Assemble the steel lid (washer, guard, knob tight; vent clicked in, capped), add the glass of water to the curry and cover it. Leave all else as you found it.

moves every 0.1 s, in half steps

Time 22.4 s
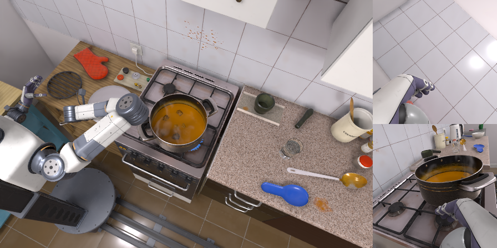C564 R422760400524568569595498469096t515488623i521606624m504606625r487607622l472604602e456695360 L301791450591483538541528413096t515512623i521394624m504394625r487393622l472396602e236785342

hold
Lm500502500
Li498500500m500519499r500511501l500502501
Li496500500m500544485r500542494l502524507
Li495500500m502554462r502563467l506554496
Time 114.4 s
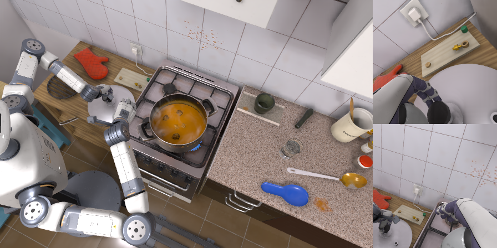C564 R433732376467587535534476591096t515488623i521606624m504606625r487607622l472604602e469714260 L393810445499600500471500404034t514478624i524429625m507430625r490459557l478459552e318726454

R459552514494494492500 L501502498501612498500r500499499l500499499
R461548512494496492500 L499502498499606498500
R466542510494496492500 L499502498498594499500
R473534507495496495500 L499500502498574499500r499499499
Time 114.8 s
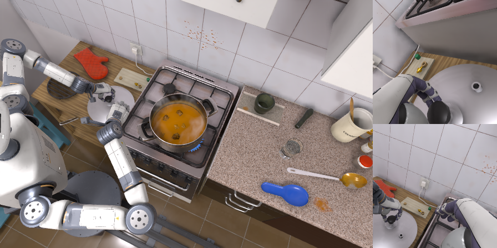C564 R425742378471591530530479593096t515488623i521606624m504606625r487607622l472604602e470717267 L393810444499600500414499450034t515478624i524429625m507430625r490458557l478458551e300722449

R478528506497498495500 L501502502498562499500
R480524507497498495500e501500521 L499502502501556498500e493500496
R480526507495498497500 L499502502501554498500
R480526507497498497500 L499502502500552500500
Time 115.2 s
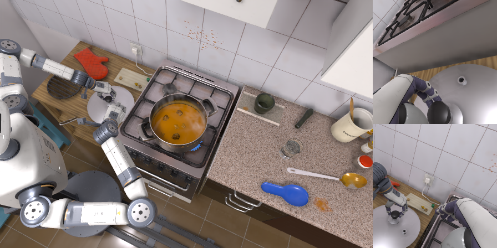C564 R420748379473592527527480594096t515488623i521606624m504606625r487607622l472604602e470717272 L393810444500600500401500489034t515479624i524429625m507430625r490458556l478458551e297721448

R481524507497498497500 L499502502500552500500
R482524506497498495500 L499502502500552500500
R482524506497498495500 L500502500500552500500
R478526506497498495500 L500502500500558500500
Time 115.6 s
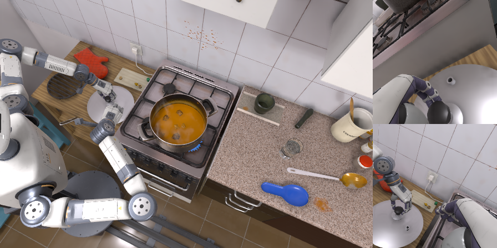C564 R417753380475594525526482595096t515488623i521606624m504606625r487607622l472604602e469719276 L393810444500600500403500524034t515479624i524429625m507430625r490458556l478458551e299722449

R475530510495496495500 L500502500500568500500
R473534509495496495500 L500502500500576500500
R470540511493496494500 L500502500500584500500e560504522
R462548510493496494500 L501502498500600500500
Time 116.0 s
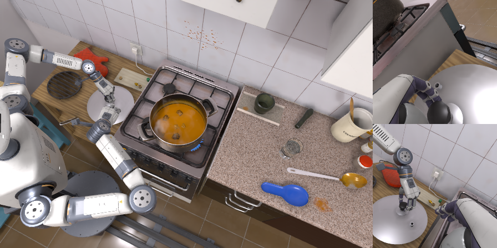C564 R411760382478595521523484596096t515488623i521606624m504606625r487607622l472604602e469722283 L393810444500600500427500568034t515479624i524429625m507430625r490458556l478458551e307723452

R457554513494496492500e487516557 L500502500500614500500
R457556513492496492500 L498502499499620502500e601508519
R459558514492494490500 L498502499499620502500
R461558512492494490500 L498502501499620502500
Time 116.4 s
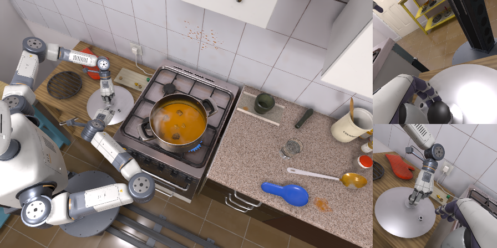C564 R404770384483597516519488597096t515488623i521606624m504606625r487607622l472604602e466726294 L393810444500600500489500599034t515479624i524429625m507430625r490458556l478458551e326724455

R466562510492494490500 L500502500500602500500t501479495i499510498m499509497e581502501
R471564509492496492500 L499500502502570501500t500498500i500501500m500501500
R477566508494496492500 L499500502502536501500t500502500i500498500m500498500
R481570507494496492500 Lt500504500i500496500m500496500
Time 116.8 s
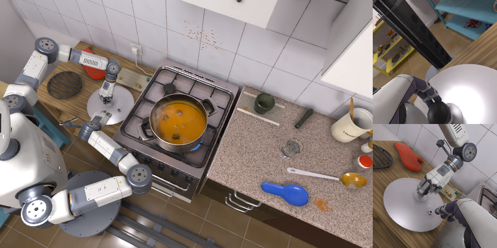C564 R397784386489599509514492599096t515488623i521606624m504606625r487607622l472604602e462732303 L393810444500600500549500587037t515481625i524428626m507429626r490458556l478458551e338725455

R484570506494494492500 Lt500506500i500493500m500492500r500501502l500501501
R488572505492494492500e483526524 L500502500r500501504l500502503
R491570504492494490500e481524526 Lt500502500i499498500m500497500l501502505
R493570504494496490500e482526522 Lt500499500r500501506l501500504
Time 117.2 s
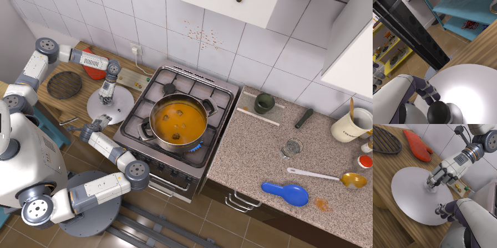C564 R394799387495600504510497599096t515488623i521606624m504606625r487607622l472604602e459738308 L393810444500600500550500586049t515486625i524421626m507422626r490459559l478460554e338725455

R491566504494496492500 Ll500500503
R493552502495496495500 Lr500501505l500500502
R495536503497498495500 Lr500500502
Lr500500502l501500501
